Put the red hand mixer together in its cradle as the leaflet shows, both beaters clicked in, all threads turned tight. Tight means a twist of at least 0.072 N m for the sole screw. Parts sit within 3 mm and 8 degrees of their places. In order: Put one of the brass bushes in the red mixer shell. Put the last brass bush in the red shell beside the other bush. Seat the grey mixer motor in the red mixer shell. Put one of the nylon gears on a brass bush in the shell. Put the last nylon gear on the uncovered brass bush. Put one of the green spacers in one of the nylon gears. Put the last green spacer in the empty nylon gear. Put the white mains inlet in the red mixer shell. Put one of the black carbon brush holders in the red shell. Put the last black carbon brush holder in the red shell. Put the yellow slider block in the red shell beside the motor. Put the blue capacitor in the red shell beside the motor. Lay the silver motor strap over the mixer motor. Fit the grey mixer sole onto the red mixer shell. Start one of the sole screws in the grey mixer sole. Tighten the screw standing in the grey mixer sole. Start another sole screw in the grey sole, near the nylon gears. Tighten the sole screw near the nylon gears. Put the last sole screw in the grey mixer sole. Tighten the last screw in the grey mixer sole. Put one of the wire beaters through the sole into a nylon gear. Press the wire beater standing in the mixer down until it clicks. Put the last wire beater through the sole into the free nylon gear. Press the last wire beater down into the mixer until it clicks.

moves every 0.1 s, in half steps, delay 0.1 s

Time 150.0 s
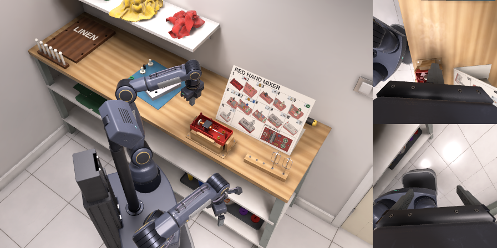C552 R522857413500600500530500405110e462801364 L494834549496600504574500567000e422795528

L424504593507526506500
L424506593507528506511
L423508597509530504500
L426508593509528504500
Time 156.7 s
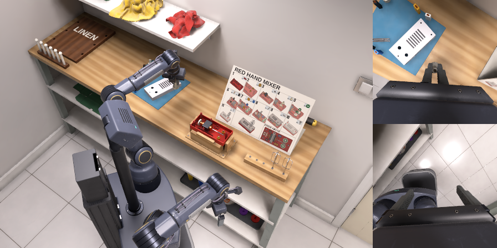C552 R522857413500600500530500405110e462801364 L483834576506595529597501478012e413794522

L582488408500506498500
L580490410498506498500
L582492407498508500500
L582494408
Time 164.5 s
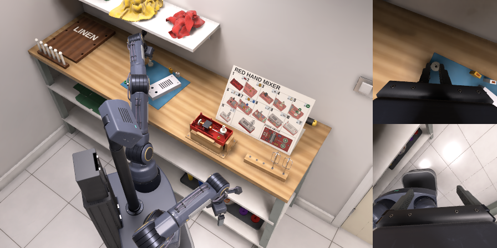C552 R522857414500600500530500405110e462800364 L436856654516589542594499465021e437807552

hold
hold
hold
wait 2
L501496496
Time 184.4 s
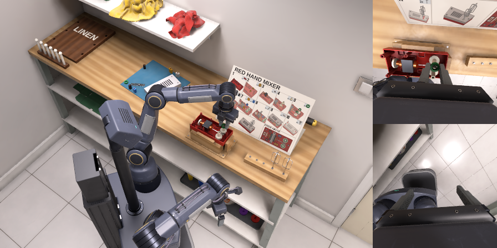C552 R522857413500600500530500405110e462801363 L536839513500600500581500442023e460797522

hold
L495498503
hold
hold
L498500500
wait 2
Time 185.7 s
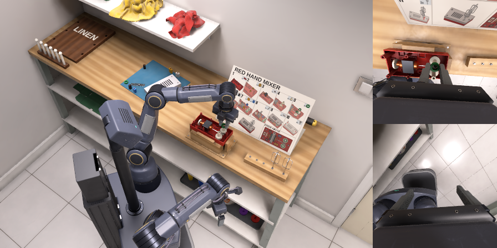C552 R522857413500600500530500405110e462801363 L536840514499600500581501442023e460797523

L498506500
L498506502
L498508502
L498508500
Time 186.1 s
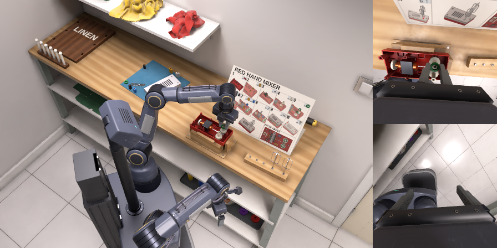C552 R522857413500600500530500405110e462801363 L536842514500600500581500442023e460797523

L498508500
L498508500
L498508502
L498508502
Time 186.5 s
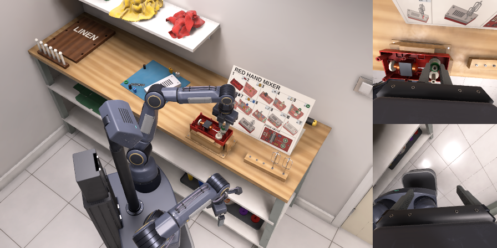C552 R522857413500600500530500405110e462801363 L536844514500600500581500442023e459797523

L498510500
L498510500
L498508500
L498506502
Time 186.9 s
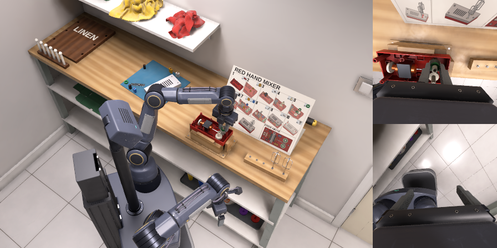C552 R522857413500600500530500405110e462801363 L536846514500600500581500442023e459797523

L498506502
L498504500
L498502500
hold
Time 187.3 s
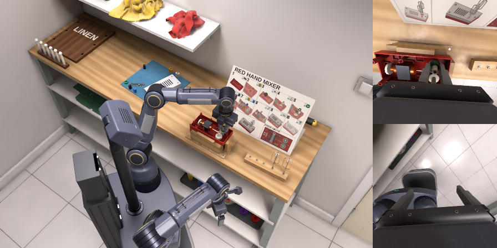C552 R522857413500600500530500405110e462801363 L536847514499600500581501442023e459797523

hold
hold
L498498500500500500510
L498498500500500500506
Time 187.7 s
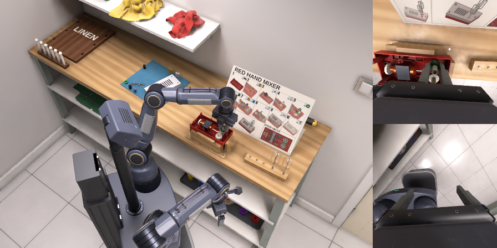C552 R522857413500600500530500405110e462801363 L536848514499600500581500442023e459797523

hold
hold
hold
hold
L498492500
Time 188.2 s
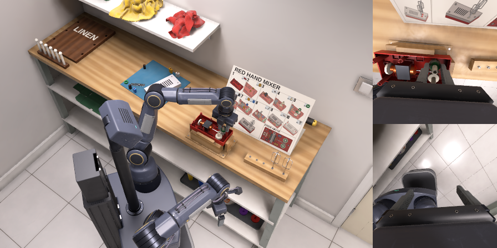C552 R522857413500600500530500405110e462801363 L536847514499600500581501442029e459797523

L498476500
L498464502
L498462502
L496464501
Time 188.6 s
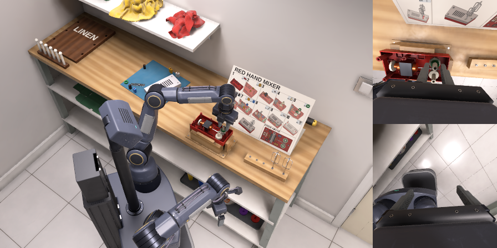C552 R522857413500600500530500405110e462801363 L536841514499600500581500442029e460797523

L491472504
L479476514500502500500
L464476527
L445478542500504500500
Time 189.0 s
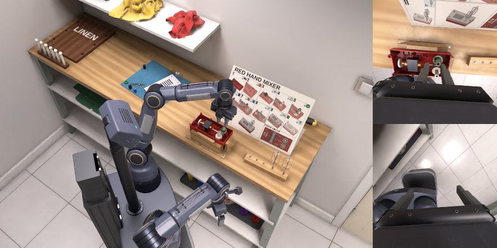C552 R522857413500600500530500405110e462801363 L532836517499600500581500441029e456796524

L426482554500506500500
L411486568500508500500
L408490569500508500500
L406494573500508500500
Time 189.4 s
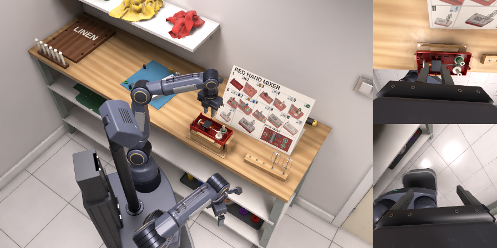C552 R522857413500600500530500405110e462801364 L514833530500600500577500437029e439794528

L404498572500510500500
L404502572500510500503
L404504572500512500500
L404506572500512502504
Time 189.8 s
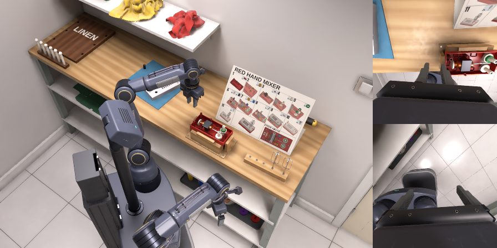C552 R522857413500600500530500405110e462800364 L494833547500600500572499431029e420795529

L404508570500512502500
L404510572502512500500
L406510571502512500500
L406512573502512500500
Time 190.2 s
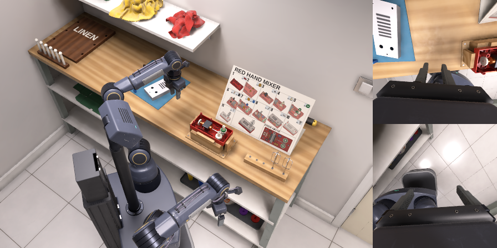C552 R522857413500600500530500405110e462800364 L473835562500600500565500424033e407797525

L406514573500512500500
L406514571500512502500
L406516571502512502500
L408518571502512500500
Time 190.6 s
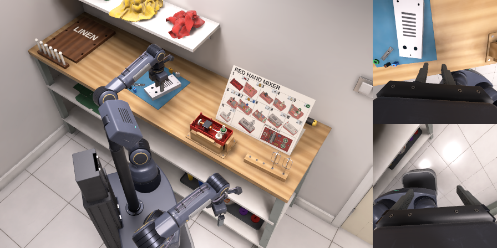C552 R522857413500600500530500405110e462800364 L452839578500600499558500419033e402798522

L408520569502512500500
L406522571500512500500e505500505
L410524570500510500500e516498513
L412526570502510502500
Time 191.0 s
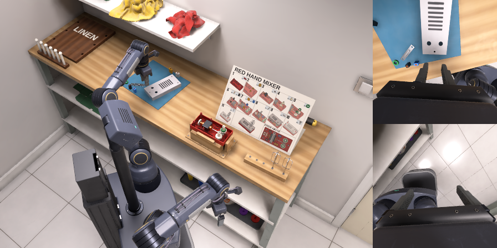C552 R522857414500600500530500405110e462801364 L432844594501600499551499414033e403798523

L417530567502510502500e563484521
L423530560502508500500e614478529
L437526550502506500500e648488544
L448526545502506500500
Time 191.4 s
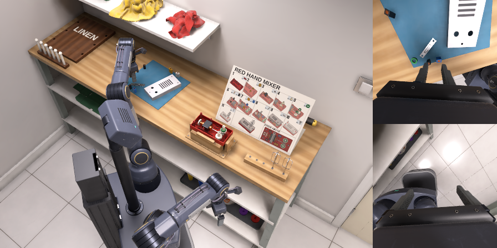C552 R522857413500600500530500405110e462800363 L415851606500600499546499411033e426795530

L453526541
L449538539502504502500
L452548535502504502500
L466548526502504500500
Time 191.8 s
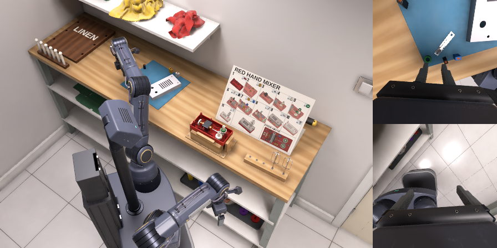C552 R522857414500600500530500405110e462800363 L405859615499600499543500410033e439802545

L483538511
L496518499
hold
hold
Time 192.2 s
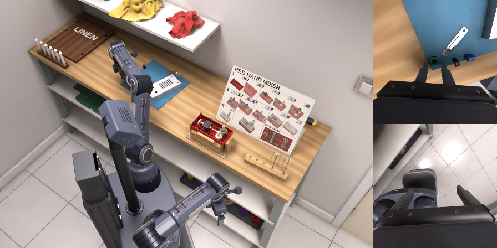C552 R522857414500600500530500405110e462800364 L403864616500600500542500409033e440803547

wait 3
L500500498
hold
L501498496
hold
hold
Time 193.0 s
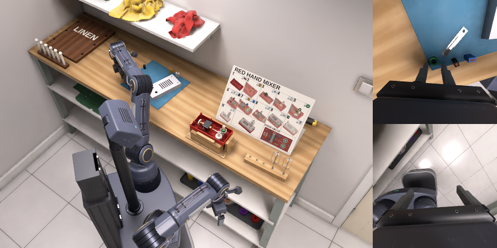C552 R522857414500600500530500405110e462800364 L403864616500600500542500409033e440803547

hold
L502502502
L505506507
L505508507
L503510505
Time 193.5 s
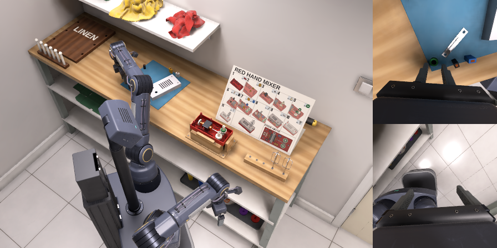C552 R522857414500600500530500405110e462800364 L404865617500600500542500409033e440804548

L504512503
L502512502
L500512500
L498512498
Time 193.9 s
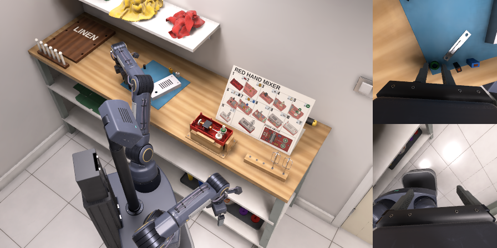C552 R522857414500600500530500405110e462800364 L404868618500600500542500409033e441805549

hold
L500502500
hold
L500498498500500500487
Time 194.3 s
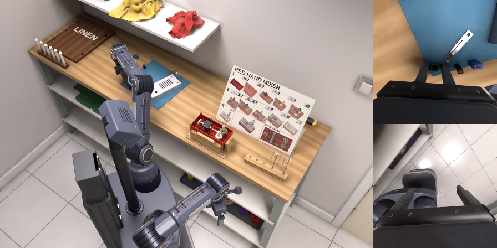C552 R522857414500600500530500405110e462800364 L405870618500600500542500409033e441805549

L498498498
hold
hold
hold
hold
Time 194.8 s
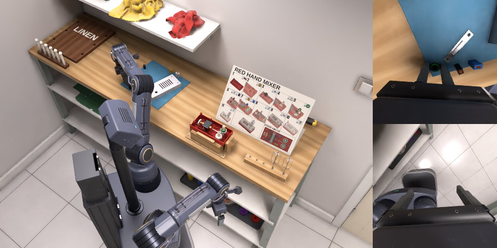C552 R522857414500600500530500405110e462800364 L404870618500600500542500409023e441805549

hold
L500498498500500500496
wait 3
L500482498
L506462493
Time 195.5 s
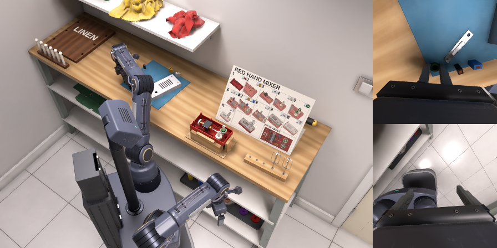C552 R522857414500600500530500405110e462800364 L405868618500600500542500409023e441804549

L525444477500498500500e495476462
L546434456e479458431
L561438441498496498500e426448401
L566452438e365464401
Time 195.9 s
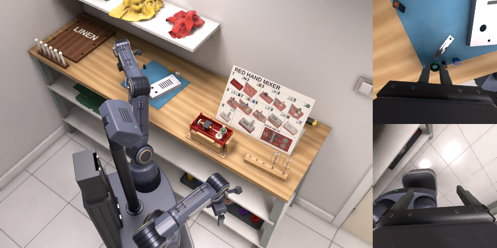C552 R522857414500600500530500405110e462800364 L414856610500600500544500410023e433796534

L571460433498496500500e347492422
L578460428500496500500e374510446
L581460425500496500500
L585464421500494500500
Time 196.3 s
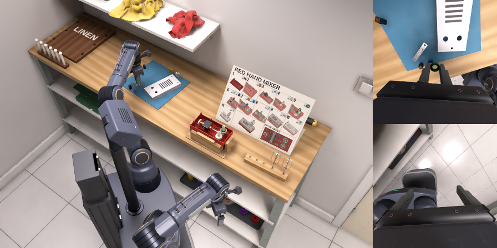C552 R522857414500600500530500405110e462801364 L430847595500600501546500411023e406796521

L588468420498494500500
L588472420498494500500
L590474418498494500500
L590476418498494500500
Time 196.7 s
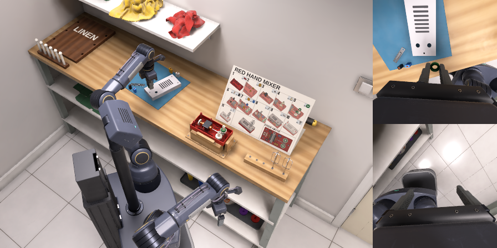C552 R522857413500600500530500405110e462801364 L449841578500600501550501414023e400798519

L587478422496494499500
L590480420496494499500
L592482419498496500500
L590482420498494500500
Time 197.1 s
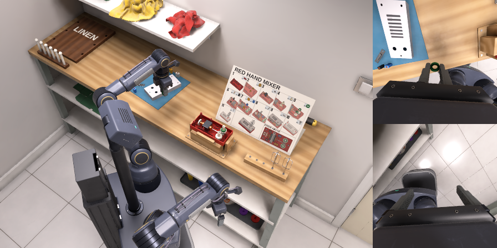C552 R522857413500600500530500405110e462801364 L468836561500600501554501416023e404797521

L588484420498494500500
L587486422498494500500
L588488420498494500500
L588488420498494500500
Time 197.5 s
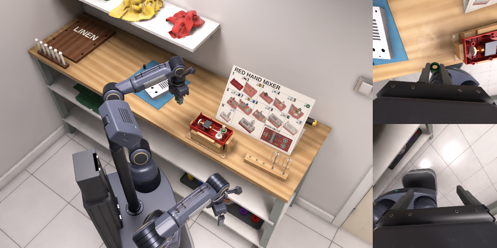C552 R522857413500600500530500405110e462801364 L487833543499600500558501419023e415795526

L590490420498496498500
L590492420500496498500
L587496422500494500500
L587498422
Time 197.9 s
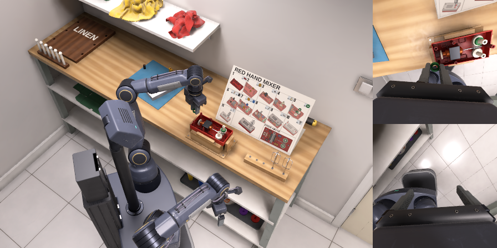C552 R522857413500600500530500405110e462801363 L507831526499600500561501421023e433794530

L585502421498496498500e591502486
L585508421498496498500
L573518433
L555526448500498498500
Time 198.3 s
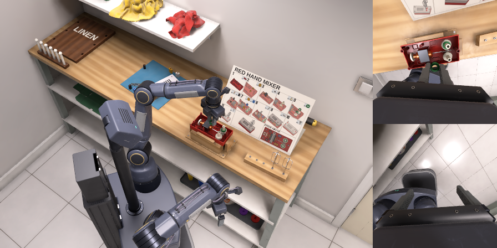C552 R522857413500600500530500405110e462801364 L524832511499600500563500422023e448795527

L531528470
L513530486
L500520498
hold
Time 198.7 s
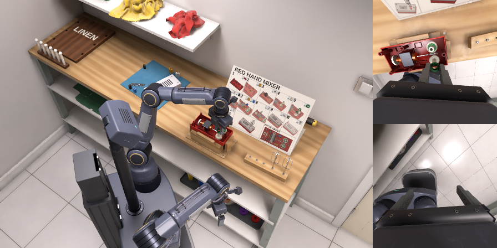C552 R522857413500600500530500405110e462801363 L530839505500600500564500423023e456796525

L498500502
hold
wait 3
L496498501
hold
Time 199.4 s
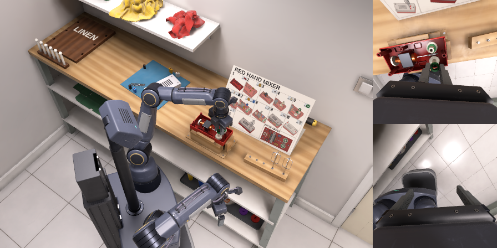C552 R522857413500600500530500405110e462801364 L530839505500600500564500423023e456796525

hold
L498498502
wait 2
L498500502
L498502502
L498502502
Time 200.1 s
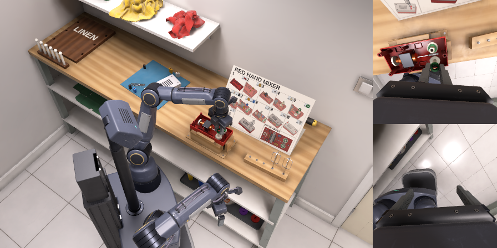C552 R522857413500600500530500405110e462801364 L530839505500600500564500423023e456796525

L498502500
L498504500
L498506500
L498508500
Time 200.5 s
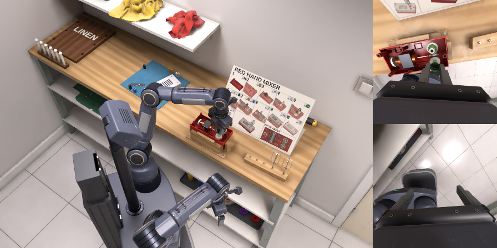C552 R522857413500600500530500405110e462801364 L530840505500600500564500423023e456796525

L496508499
L496508501
L498508502
L498508500
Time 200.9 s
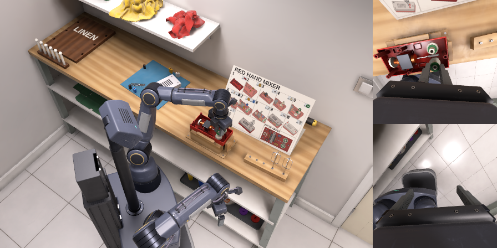C552 R522857413500600500530500405110e462801364 L530842506500600500564500423023e455796525

L498508500
L498508500
L498508500
L498508500
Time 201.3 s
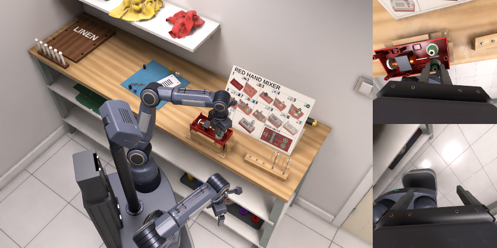C552 R522857413500600500530500405110e462801364 L530845505500600500564500423023e455796526

L498508500
L496508501
L496508501
L498506500
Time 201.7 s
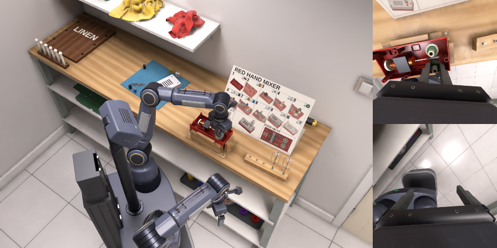C552 R522857413500600500530500405110e462801364 L530847505500600500564500423023e454796526

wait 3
L498500500500500500510
L498500500500500500506
hold
hold
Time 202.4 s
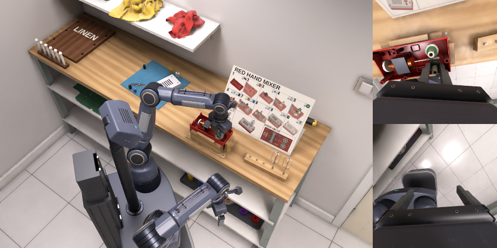C552 R522857413500600500530500405110e462801364 L530848505500600500564500423023e455796526

hold
hold
L498492502
L498476502
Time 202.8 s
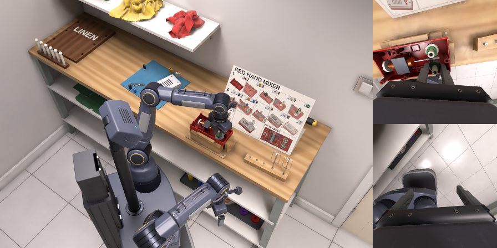C552 R522857413500600500530500405110e462801364 L530847505500600500564500423029e455796526

L498456502
L498434508
L501424527500498498500
L502432560501496496500
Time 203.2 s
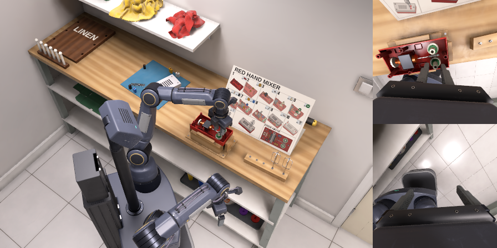C552 R522857413500600500530500405110e462801364 L530836507500600500564500423029e456797525

L498452589503496496500
L491474613505494495500
L482498617508492491500
L472514619512490490500
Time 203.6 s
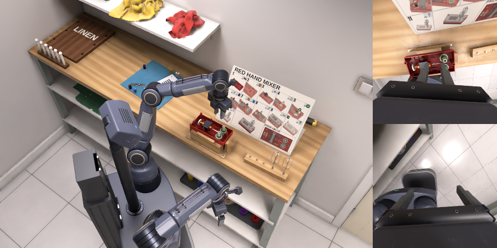C552 R522857413500600500530500405110e462801363 L530828527504600502567499426029e453797529

L466526616514490491503
L459534612514490491500
L452538607517488489500
L449538602519486488500
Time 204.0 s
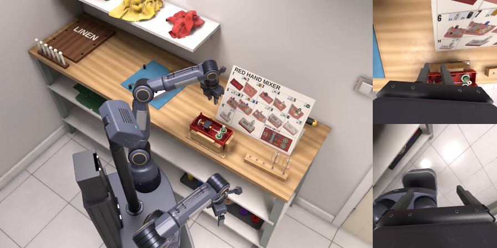C552 R522857413500600500530500405110e462801363 L522834552511599513572501431029e439795532

L442542603519486488503
L439542600519488488500
L435540597519488488500
L434534595518486489500
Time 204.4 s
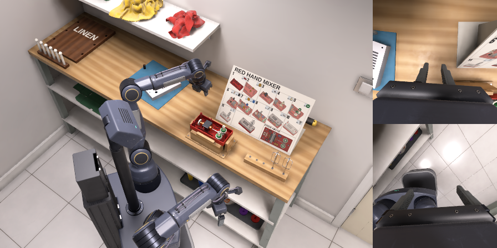C552 R522857413500600500530500405110e462801364 L510844575518594528579503439032e425795529

L431532598520486490500
L431530600518488489500
L433524599516490491500
L434516603514492493500
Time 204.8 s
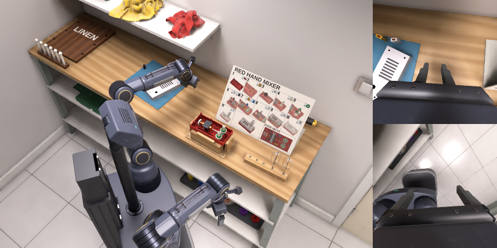C552 R522857413500600500530500405110e462801364 L495851597522588542585504447032e419795526

L438510604511492494500
L444504605507492495500
L456502597498496498500
L468508579490498500500
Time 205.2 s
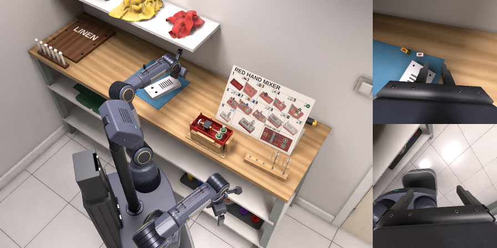C552 R522857413500600500530500405110e462801363 L482853620523584548588504452032e425795530

L480514557483498503500
L492520529485500503500
L496520507489500502500
L498510498
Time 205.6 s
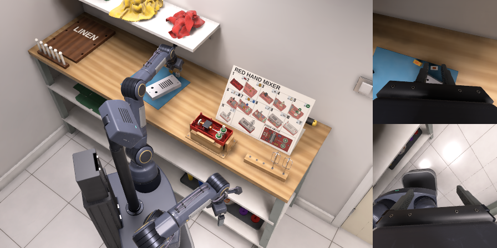C552 R522857414500600500530500405110e462801363 L479857630521590539588500452032e434797537

L498502498
hold
hold
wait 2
L501498496
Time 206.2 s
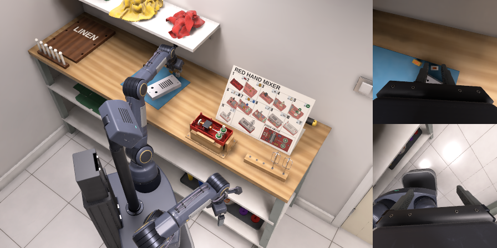C552 R522857414500600500530500405110e462801364 L479858630521590538588500453032e434798537

hold
hold
hold
L498510502500496500500
